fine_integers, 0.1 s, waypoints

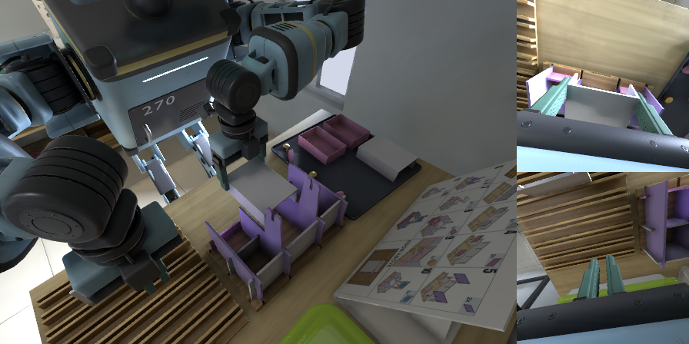R 533 -269 948, 0 0 -100, 0 100 0, 12. L 422 -17 902, 0 -1 -100, 0 100 -1, 92. Base. Camera 746 -237 1322, -53 43 -73, 66 75 -4
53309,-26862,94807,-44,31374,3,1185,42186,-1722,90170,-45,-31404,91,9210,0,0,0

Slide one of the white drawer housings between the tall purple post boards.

53346,-26835,94864,-43,31374,3,1185,42185,-1722,89570,-221,-31453,86,8216,37,12,-1
